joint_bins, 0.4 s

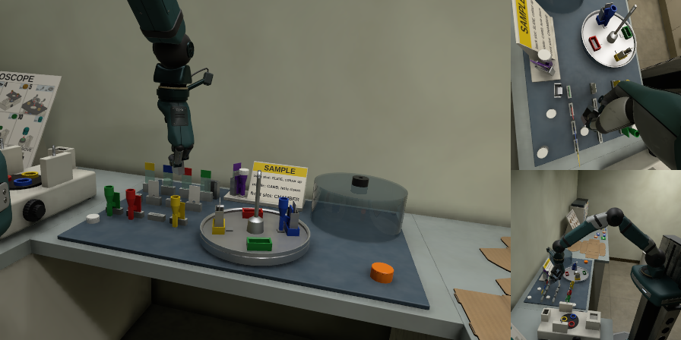R joints 19 47 85 48 141, 629 -190 112, 57 20 -80, -75 -27 -60, 0, tips 19 46 118, 20 42 64, 5 47 117. Torso joints 728. Base. Camera -186 -270 313, 96 -12 -26, -10 -99 7

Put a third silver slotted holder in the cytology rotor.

157 97 163 124 30 0 128 128 128 128 128 128 128 128 128 128 128 128 128
